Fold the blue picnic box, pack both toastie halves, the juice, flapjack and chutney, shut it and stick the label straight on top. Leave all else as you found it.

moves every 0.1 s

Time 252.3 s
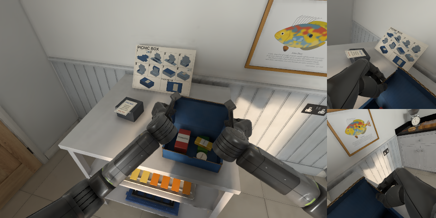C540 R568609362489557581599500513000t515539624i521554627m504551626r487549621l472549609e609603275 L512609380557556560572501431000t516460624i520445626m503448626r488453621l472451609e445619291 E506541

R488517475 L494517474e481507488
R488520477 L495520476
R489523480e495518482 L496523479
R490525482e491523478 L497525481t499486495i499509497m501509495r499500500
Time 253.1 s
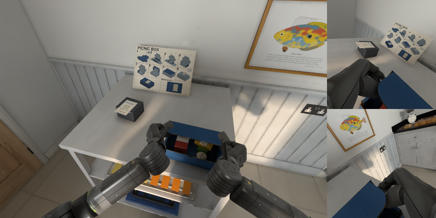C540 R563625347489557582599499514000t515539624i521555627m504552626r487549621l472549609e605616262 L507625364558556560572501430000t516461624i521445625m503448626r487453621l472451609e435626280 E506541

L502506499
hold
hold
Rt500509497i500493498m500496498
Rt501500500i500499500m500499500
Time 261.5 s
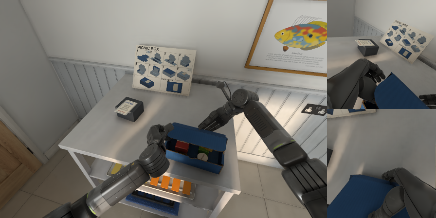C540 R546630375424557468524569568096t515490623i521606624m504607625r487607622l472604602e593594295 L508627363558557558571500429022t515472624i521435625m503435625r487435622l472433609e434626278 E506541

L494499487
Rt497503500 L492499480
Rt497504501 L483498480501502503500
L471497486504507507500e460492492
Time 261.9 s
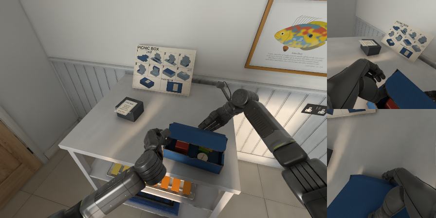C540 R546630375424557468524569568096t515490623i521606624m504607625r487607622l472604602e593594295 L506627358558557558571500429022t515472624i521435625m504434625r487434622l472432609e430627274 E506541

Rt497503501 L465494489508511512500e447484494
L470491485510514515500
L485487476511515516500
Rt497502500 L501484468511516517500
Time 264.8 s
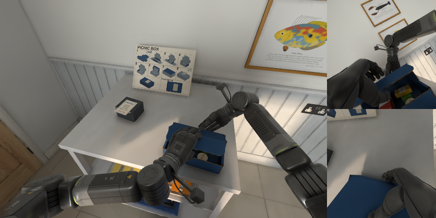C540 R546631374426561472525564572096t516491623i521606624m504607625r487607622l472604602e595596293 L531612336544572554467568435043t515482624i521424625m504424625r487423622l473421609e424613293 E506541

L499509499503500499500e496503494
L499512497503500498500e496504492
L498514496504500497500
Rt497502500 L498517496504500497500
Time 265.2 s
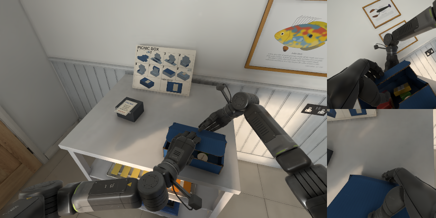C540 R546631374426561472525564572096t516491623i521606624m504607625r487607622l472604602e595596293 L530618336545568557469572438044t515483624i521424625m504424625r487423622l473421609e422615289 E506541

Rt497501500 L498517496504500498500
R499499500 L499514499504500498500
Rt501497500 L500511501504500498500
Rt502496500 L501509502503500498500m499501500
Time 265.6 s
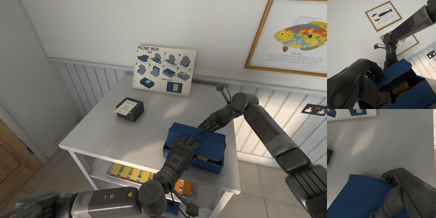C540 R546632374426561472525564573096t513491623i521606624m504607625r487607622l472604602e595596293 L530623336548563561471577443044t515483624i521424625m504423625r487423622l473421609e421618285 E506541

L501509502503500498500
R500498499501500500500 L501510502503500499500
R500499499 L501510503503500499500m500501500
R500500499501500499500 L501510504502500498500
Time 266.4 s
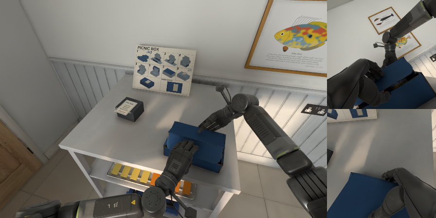C540 R546632374427563474526561575096t515488623i521606624m504607625r487608621l472605602e596597292 L531630338550557566474582449043t515483624i521424625m504425625r487424621l473421609e422622280 E506541

R499500497503500499500r500498501 L502509505e503500503
R498501497504500499500 L501509503498500500500m500498501e502500502
R497502496504500499500r500497501e507503493 L500510501497500501500r500498501
R497502495505500499500r500496501 L500510499496500502500m500497501r499498501
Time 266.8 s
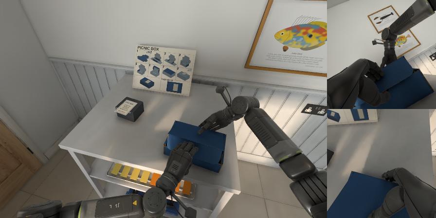C540 R546632373428566478527556578096t515488623i521606624m504607625r487609621l472605602e598598290 L531633338549558565474581448043t515483624i521424625m504425625r488424621l473421609e423622280 E506541

R497502495505501498500l500499501 L499510498496500502500
R496502495505501498500 L499509498495501502500m500497501r499497501
R496502495505500498500r500496501l499498501 L499509498495501503500
R497503495505500499500l499497502 L499508498495500503500m500497501
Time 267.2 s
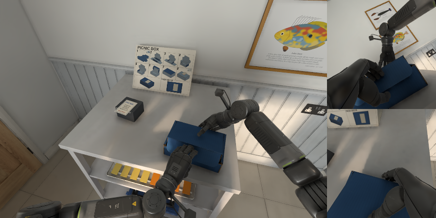C540 R545633373430569483529550582096t515488623i521606624m504607625r487608621l473606601e601600287 L531636337548562562472578444044t515483624i521424625m504424625r488424621l473421609e422622280 E506541

R497503495504500499500 L499508498495500502500
R497502496502501500500l499496502 L499506499496500501500
L500503501
Lm501498500
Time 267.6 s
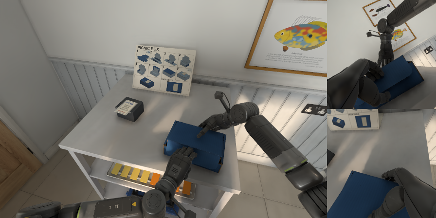C540 R545634372431571487529544585096t515488623i521606624m504607625r487607621l473604602e602601285 L530639336546565560470575441044t515483624i521424625m504423625r487423621l473421609e422622280 E506541

R498501497r501496501l498499501 Lr500498501
Rl497500501
Rl497498501
Rr500496501l498495503
Rl498494504
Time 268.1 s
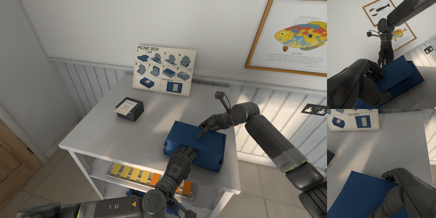C540 R546634372431571487529544585096t515488623i521606624m504607625r488606622l472605602e602601285 L530639336546566560471575441044t515483624i521424625m505423625r488424621l473421609e422622280 E506541

Rl498495503 Lm499498501r499496501
hold
Rr500498501
Rr500498501
Rr500498501 Lm500499501r500495501
hold
Rl498496502
Rr499498500
Rl498496502
Rr500498500 Lr501494501
Rl498497501 Lm499499501
Rr500498501
Rl498498501
Rr500498501l498497502
Rl498499501 Lr499495501
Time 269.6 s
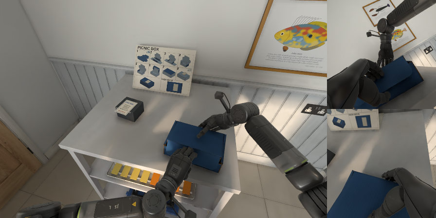C540 R545634372431571487529544585096t515488623i521606624m504607625r487607621l472603602e602601285 L531639336547566559470575441044t515483624i521424625m504423626r488423622l473421609e423622280 E506541

Rl499494503
Rl499495502
Rr500497501l499494503
Rl499494503
Rl499494503 Lm500499500
Rl499492504
Lm501500500
Rl499492504
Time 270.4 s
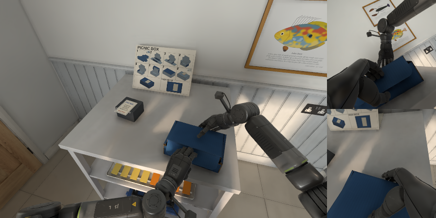C540 R545634372431571487529544585096t515488623i521606624m504607625r488606622l472601604e602601285 L530639336546566560470575441044t515483624i521424625m504424625r488423621l473421609e422622280 E506541

Rl500491504
hold
Lm500499500
Rr500499500
hold
hold
Rr499500500l500491503
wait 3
Rr500501500l500492503
hold
Lr499494502
Lm499499500
Rl500492503 Lm499499501
hold
Lm500501500
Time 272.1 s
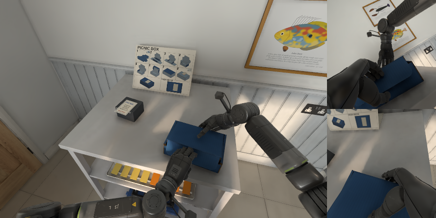C540 R546634372431571487529544585096t515488623i521606624m504607625r487607622l473600604e602601285 L530639336546566560471575441044t515483624i521424625m504424625r487424622l473421609e422622280 E506541

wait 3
R497500498 L500500502r500494501
R497499499497501501500l500491503 L499499502
R497499500 L499498502
R497499500496500502500 L500496502r500494501
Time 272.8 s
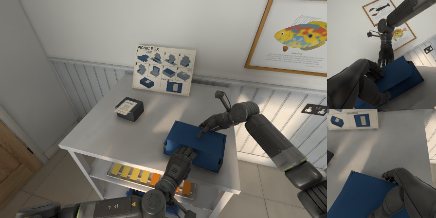C540 R546634373431571485529546584096t515488623i521606624m504607625r487607622l473598604e601601286 L530639335546566559470574440044t515483624i521424625m504424625r488423622l473421609e422622280 E506541

R497498500496500502500l501493503 L500494501
R497497500496500502500 L500493502r499493500
R497497499496501502500l501493503 L500492502
R498497499496501502500l501492502 L500492503
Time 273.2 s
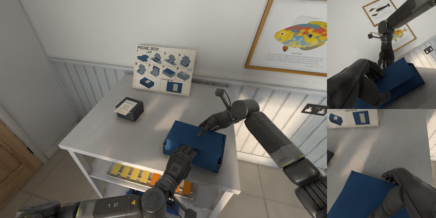C540 R546633373429568482528551581096t515488623i521606624m504607625r487607622l473598605e600600287 L530637336546566559470574440044t515483624i521424625m504425625r487422621l473421609e422622280 E506541

R498497500496500502500 L500492503
R498497500496500502500l501493502 L500492503m501499500r500496501
R498497500495500501500 L501491503m501498500
R498497500495500501500 L501490503501500500500m500497501r500499501
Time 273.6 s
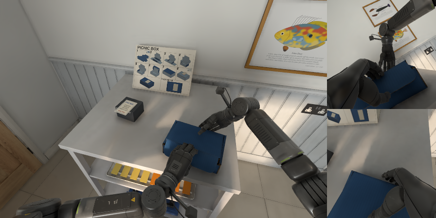C540 R546633373428566479527555579096t515488623i521606624m504607625r487607622l474596605e599598289 L530634336546566559470574440044t515483624i521424625m504425625r487418622l473421609e422621281 E506541

R498497500496500502500 L501490503m500497501r500501500e501495508
R498496500496501502500 L500490503r500504499
R498497500496501501500 L500491504501500499500m500499500r500505499
R498497500497500501500l501495502 L501492504502500499500t499497500
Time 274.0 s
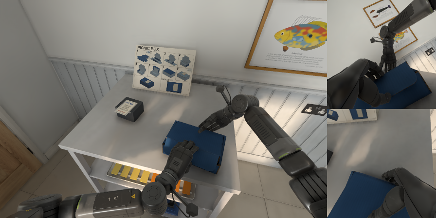C540 R546632374427564475527560576096t515488623i521606624m504607625r487607622l474595606e597597291 L531631338547565560470575441047t515485625i521424625m504423625r487422622l473421609e422620283 E506541

R498498500497500501500 L501492505502500499500l500501500
R498497500 L501492505503500499500t500492499i500502500m500501500r500506500l500506500
R498498500498500501500 L501494505t500487498i500505499m500502500
R498498499498500501500 L502496505503500499500t501483497i499507499m500503499
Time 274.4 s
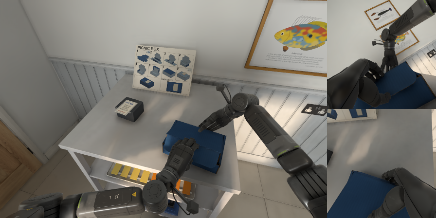C540 R546632374426562474526562574096t515488623i521606624m504607625r487607622l475596606e596596292 L532629339547563562471577444043t515484624i521427625m504424625r487428621l473427609e423619284 E506541

R498498499 L502498506503500499500t501486498i500504500m500503500
L502500506503500499500t501491499i500500501m500501500
Rl500493502 L502502506502500499500t501495500i500497501m500499501
Rr501499500 L502502505502500498500t501497500i500497500
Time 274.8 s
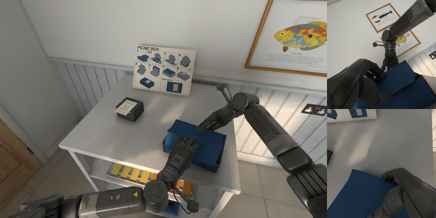C540 R546632375426562473526562574096t515488623i521606624m504607625r487608621l475598605e596596293 L532628341548560565472580447040t514482624i521428625m504427624r487428621l473427609e424620284 E506541

Lt501498500i500497500m500498501
Lt501498500
Rl499492503 Lt501499500i500498500m500497501
hold
Rr500498500 Lt501499500m500496502
Li500499500
Rr500498501l499492503 Lt501500500
Rr500498501
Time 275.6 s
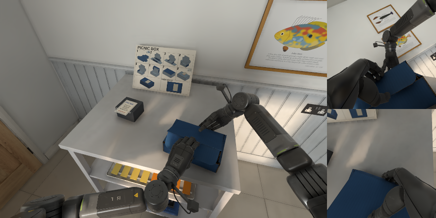C540 R546632375426562473525562574096t515488623i521606624m504607625r488608621l475598604e596596293 L532628341548558565473581448043t515484625i521424625m505428624r487429621l473427609e424620284 E506541

hold
Rr500497501
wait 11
Rr499497501
hold
hold
hold
hold
hold
Rr500496501 L501501502500501500500
R498499498498503500500 L500500501t500501500i500498500m499493502r500497501l500497500
R499499499498504501500 L500499499501501500500t500507500i500492501m499487502r500490502l500493501
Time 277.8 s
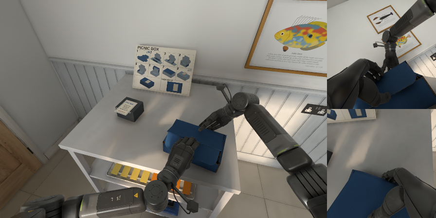C540 R546632375426562474526562574096t515488623i521606624m504607625r487607622l474598605e596596293 L532628341549558566473581448043t515484625i521424625m504428624r487430621l473426609e424620283 E506541

R500499499498505501500 L499498498t500513500i500486501m500482502r500486502l500485500
R500499499498506501500 L499497496501500499500t500513500i500487500m500484501r500482500l500485498
R501498500498506500500r501499500 L499497495501500499500t500511500m500490500r500484499
R501498501499505500500r500502499 L499496495502500499500t501507499r500491499l500495498
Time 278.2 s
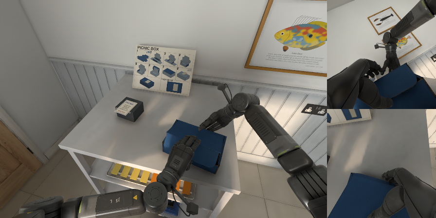C540 R547632376424561478531564570096t515488623i521606624m504607625r488604622l474593607e596596292 L532627340549556566473582450076t515499625i521409626m504409625r487408622l473412609e423621282 E506541

R501498501499504500500r500503499 L499495499m500499500r500497500
R500499500l500499500 L501494503t500499500
R500499499500501500500 L502492506
R499499499l501500500 L503492506
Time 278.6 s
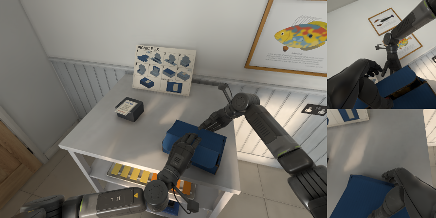C540 R547632376423561480533564569096t515488623i521606624m504607625r487606621l474591607e596596292 L533625341549556567474583451076t515499624i521408626m504408625r487407622l473409609e424621283 E506541

L502490505
Rl501502499 L502487503t500499500e501494510
Rl498511496 L501485503
Rl497512496 L501485503
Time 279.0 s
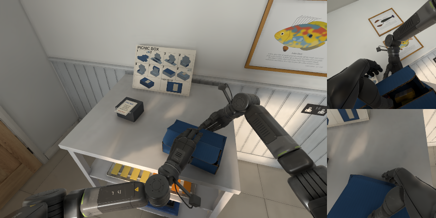C540 R547632376423561480533564569096t515488623i521606624m504607625r487606621l474598605e597596292 L534621343549556567473583451075t515498624i521408626m504408625r487407622l473409609e425619286 E506541

Rl497509497 L501485503
L501485502
L501486502
L501487502
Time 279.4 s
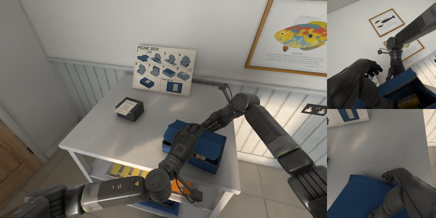C540 R547632376423561480533564569096t515488623i521606624m504607625r487606621l472604602e597596292 L534616344549556567473583451075t515498624i521408626m504408625r487407622l473409609e425617289 E506541

L501487502
L500487502
L500491501
hold
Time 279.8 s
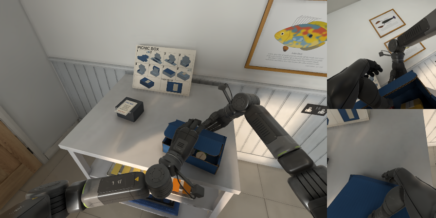C540 R547631376423561480533564569096t515488623i521606624m504607625r487606621l472604602e597596292 L535612345549556567474583451075t515499624i521408626m504408625r487407622l473409609e426616291 E506541

hold
hold
hold
hold
R499498498 L500500500
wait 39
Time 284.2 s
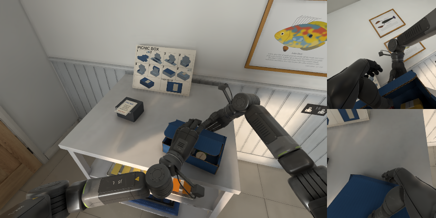C540 R547631376423561480533564569096t515488623i521606624m504607625r487606621l472604602e597596292 L535612346549556567474583451075t515499624i521408626m504408625r487407622l473409609e426616291 E506541

hold
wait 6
R500498498 L498500491497502502500t500494500i500504500m500505500r500504500l500505501
R499499497500501500500 L497502484494503504500t500489500i500510500m500511500r500510500l500511501
R499499496 L496503480492503505500t500488500i500511500m500512500r500511500l500510500e492493506
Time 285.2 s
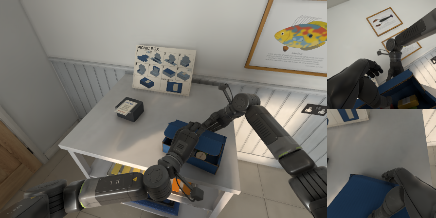C540 R547631375423561481533564569096t515488623i521606624m504607625r487606621l472604602e597597291 L534613342549561563470579447061t515491624i521415626m504416626r487414622l473419611e425615291 E506541

R499499496500501500500 L495503480491503505500t500490500i500511500m500510500r500511500e493492506
R499498497501501500500 L495503481491503505500t500490499i500504499m500502499r500506500l499500499e494493505
R499499497 L496503481492503505500t500501500i500501500m500502500r500501500l499500500e495494504
R499499497500501500500 L496503481492503504500t500499500i500502500r500502500e496495504
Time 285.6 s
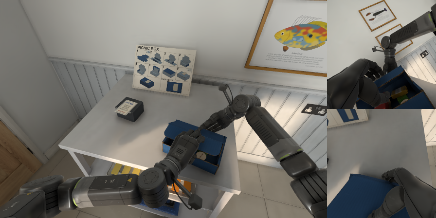C540 R547631374423561482534564569096t515488623i521606624m504607625r487606621l472604602e598597290 L533615334547570553463570440047t515484624i521421625m504422625r487421622l472421609e423613293 E506541

R499499497500502500500 L497503482492503504500t501486498i500510499m500506499e497495504
R499499497 L498506488t500499500i500502500m500502500e498498501
L499509495
L499511500
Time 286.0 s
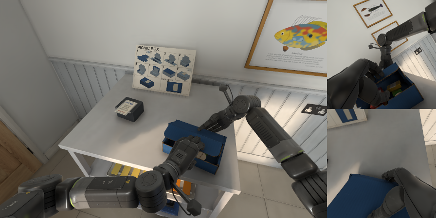C540 R547631374422561483535564568096t516488623i521606624m504607625r487607621l472604602e598598290 L532618330546575548459566437040t515480624i521425625m504425625r487423622l472421609e422612293 E506541

L500510501m500499500
L500510502
Rt499499500 L500510502501500499500
L501510502502500498500
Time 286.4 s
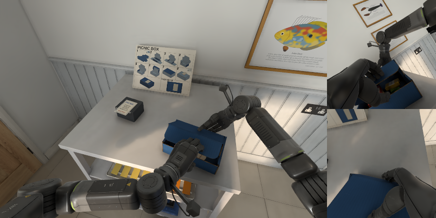C540 R547631374423561483535564568096t515487623i521606624m504607625r487607621l472604602e599598290 L533622331547574548460567437044t515483624i521424625m504424625r487423622l472421609e421613291 E506541

Rt499500500 L501509502503500498500m500499501
Rt500501500 L501508503
L502509504502500499500
Rr500500501 L502509505502500499500
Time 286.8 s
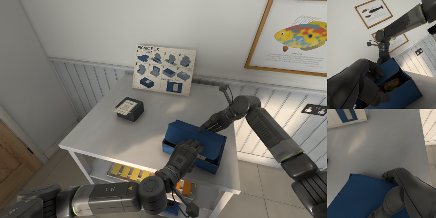C540 R547631374423561483535564568096t515488623i521606624m504607625r487607621l472604602e599598290 L534626333548571551461569440044t515483624i521424625m504425625r487423622l472421609e421616289 E506541

L502508504502500498500m500498501
L502507505
Rr500499500 L503507506501500499500e504501500
L504506507m499497500r500499500e504501502
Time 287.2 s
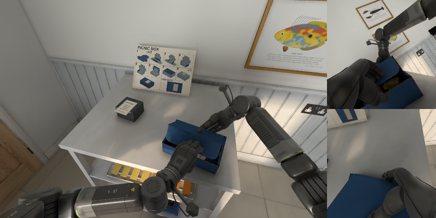C540 R547631374423561483535564569096t515488623i521606624m504607625r488608622l472604602e599598290 L534629335549570552462571441044t515483624i521424625m504424625r488424622l472421609e422617287 E506541

L504506506501500499500e504501501
L504504506501500499500
Rr500498500 L503504507
L504503507501500499500r500498500
